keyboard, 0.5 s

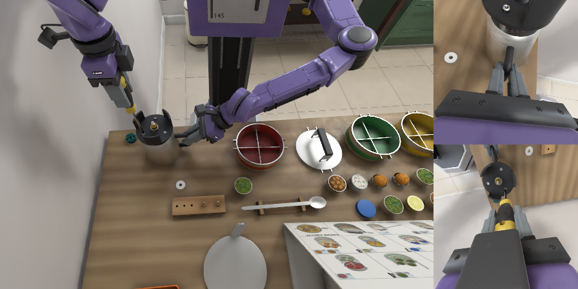R -201 387 347, 1 100 0, 6 0 -100, 33. L -84 612 374, -76 64 -9, -11 0 99, 14. Base. Camera 674, 1 87 50, 100 -1 0

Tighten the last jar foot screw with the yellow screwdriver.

R> d2 f1 w1 e64 x10 L> x14
